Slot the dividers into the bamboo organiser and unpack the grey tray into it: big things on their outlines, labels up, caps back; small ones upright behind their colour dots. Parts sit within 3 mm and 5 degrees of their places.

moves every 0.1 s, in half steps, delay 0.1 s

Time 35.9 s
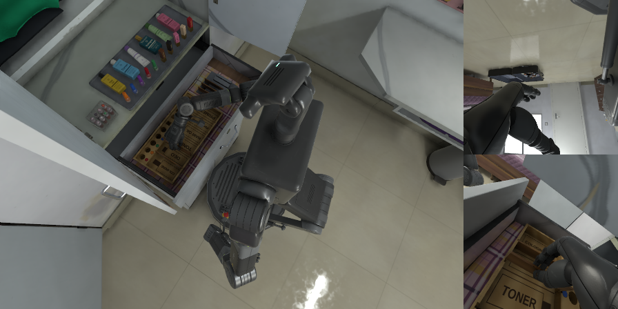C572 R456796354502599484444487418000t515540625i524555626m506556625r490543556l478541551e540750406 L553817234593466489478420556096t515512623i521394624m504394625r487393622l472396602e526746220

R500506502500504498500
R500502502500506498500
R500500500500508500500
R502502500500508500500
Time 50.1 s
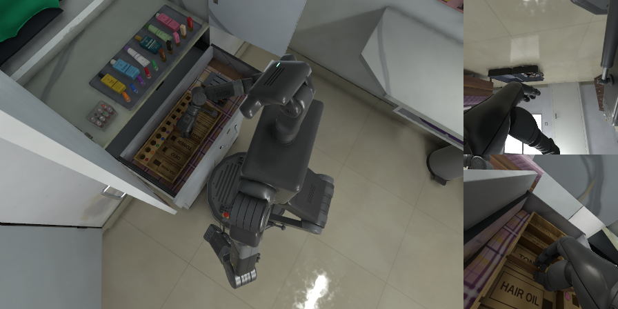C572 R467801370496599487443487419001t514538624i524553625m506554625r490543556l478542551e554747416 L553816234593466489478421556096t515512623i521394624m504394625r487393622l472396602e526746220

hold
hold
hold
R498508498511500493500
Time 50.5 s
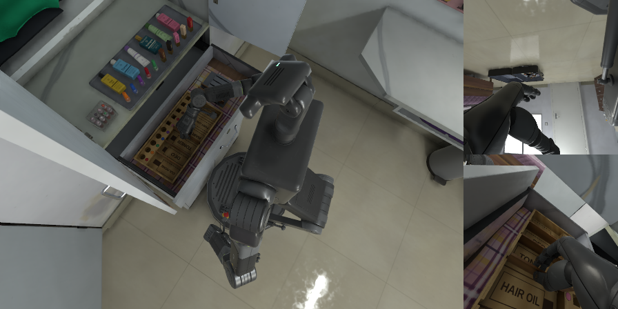C572 R467801370497599489443489419001t514538624i524553625m506554625r490543556l478542551e554747415 L553816234593466489478421556096t515512623i521394624m504394625r487393622l472396602e526746220

R497516494521500490500
R497520494519500494500
R498520498510500501500
R500518502
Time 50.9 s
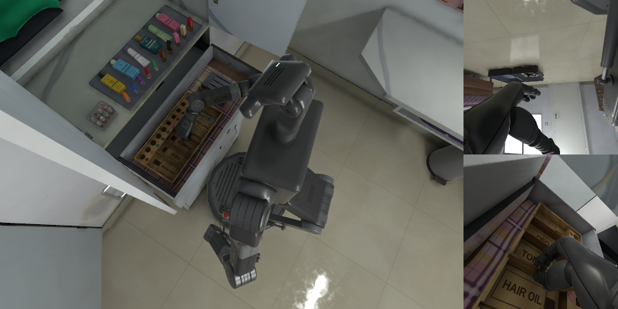C572 R466805369501600500443501418001t514538624i524553625m506554625r490543556l478542551e551748414 L553817234593466489478420556096t515512623i521394624m504394625r487393622l472396602e526746220

R502516502t500509497i499496499m500497499
Rt500503499i500499499m500499499
Rt500499500i500501500m500501500
R500502500t500499500m500501500
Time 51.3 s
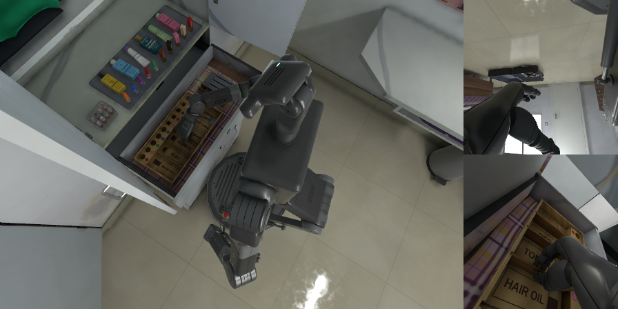C572 R467807369499600501442501418002t514537624i524553625m506555625r490543556l478542551e551748413 L553816234593466489478420556096t515512623i521394624m504394625r487393622l472396602e526746220

Rt500498500i500502500m500502500
Rt500498500i500503500m500502500
Rt501495500i500507500m500505500r500499501l500499501
Rt501497500r500500503
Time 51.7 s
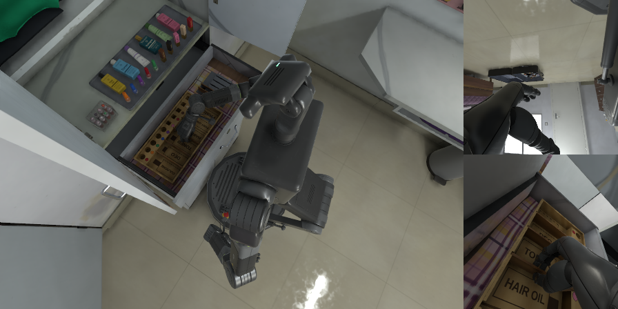C572 R467807369500600501442501418009t514534624i524557625m506558625r490543556l478542551e551748413 L553816234593466489478421556096t515512623i521394624m504394625r487393622l472396602e526746220

Rr500499504l501498505
Rr500497504l501499503
R500494500m500501500r500498505l501499506
R500474502r500500504
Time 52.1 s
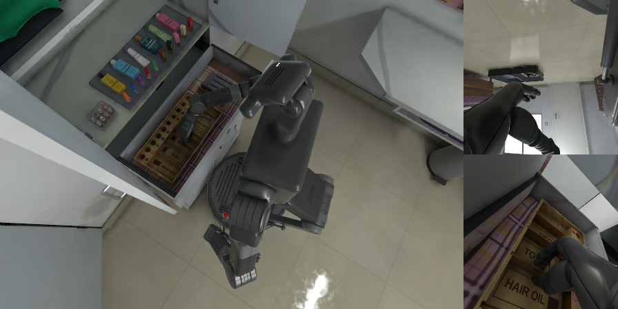C572 R467807369500600501443501418014t515532624i524561626m506561625r490540561l479540556e551748413 L553816234593466489478421556096t515512623i521394624m504394625r487393622l472396602e526746220

R501450506r500501503l500499504
R511434529500498502500r500500502l500500502
R527436555498498502500
R540458580r500499501
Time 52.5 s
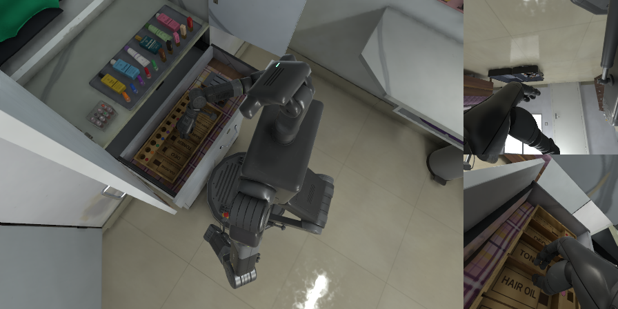C572 R469795375498600501443500418014t515532624i524561626m506561625r490541565l478539559e555744420 L553817234593466489478421556096t515512623i521394624m504394625r487393622l472396602e526746220

R547480593496498500500
R550492600r500500501
R550494600496498500500
R551494596
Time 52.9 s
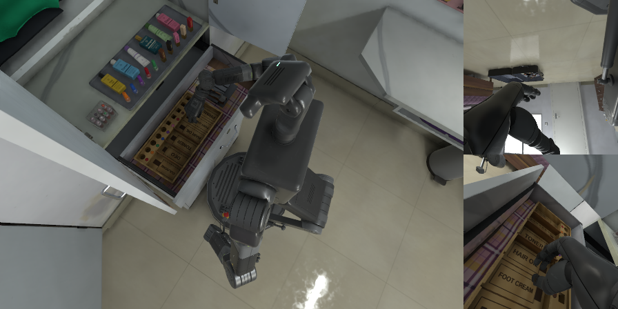C572 R480792395498600498444498417014t515532624i524561626m506561625r490540566l478539560e566735431 L553816234593466489478421557096t515512623i521394624m504394625r487393622l472396602e526746220

R550494598498498500500
R550494600498498500500
R550494600496498500500
R550498600496498498500
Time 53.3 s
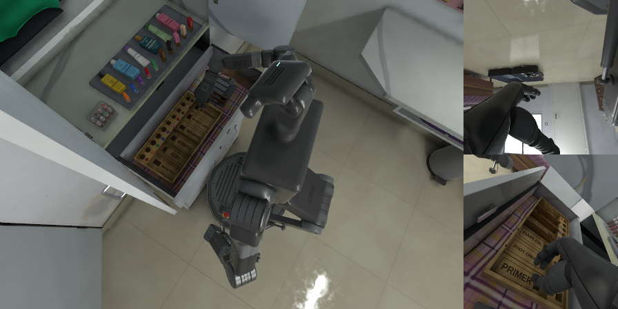C572 R490791416498600496445496416014t515532624i524561626m506561625r490540566l478539560e576726437 L553816234593466489478421557096t515512623i521394624m504394625r487393622l472396602e526746220

R548504597498498498500
R545520589498498500500
R540534578498498500500
R527544553
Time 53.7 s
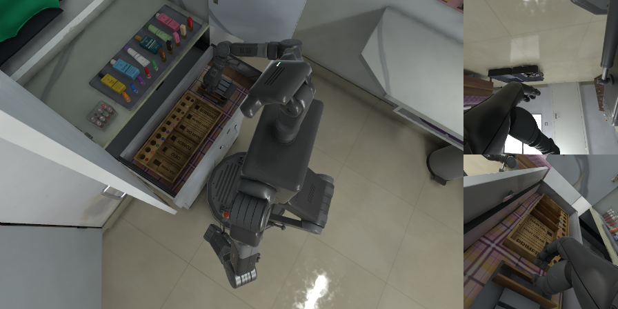C572 R499793434498600494446494416014t515532624i524561626m506561625r490540566l478539560e579723439 L553816234593466489478421557096t515512623i521394624m504394625r487393622l472396602e526746220

R511542527
R503526508
hold
hold
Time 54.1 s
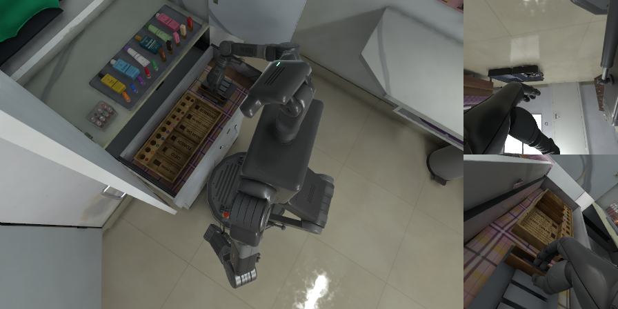C572 R502800439498600494447494416014t515532624i524561626m506561625r490540566l478539560e578726438 L553816234593466489478421557096t515512623i521394624m504394625r487393622l472396602e526746220

hold
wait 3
R496500498
hold
hold
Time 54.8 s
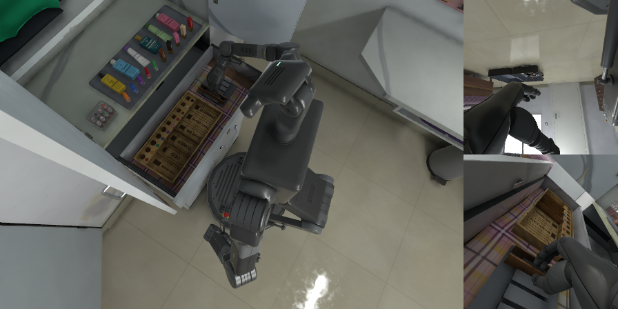C572 R502800439498600494446494416014t515532624i524561626m506561625r490540566l478539560e578726438 L553816234593466489478421557096t515512623i521394624m504394625r487393622l472396602e526746220

hold
R493510493500498500500
R487524489t500503500i500496500m500498500
R489530491t500505500i500494500m500496500
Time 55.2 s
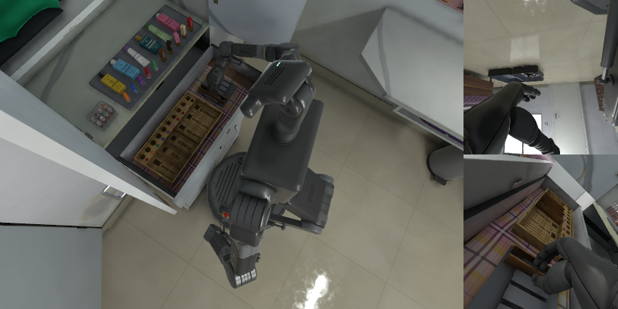C572 R501802438498600494447494415014t515532624i524561626m506561625r490540566l478539560e576727437 L553816234593466489478421557096t515512623i521394624m504394625r487393622l472396602e526746220

R494528497t500505500i500494500m500496500
R498518500t500505500i500494500m500496500
R502512500t500499500i500494500m500497501
R502512500500500498500m500498501
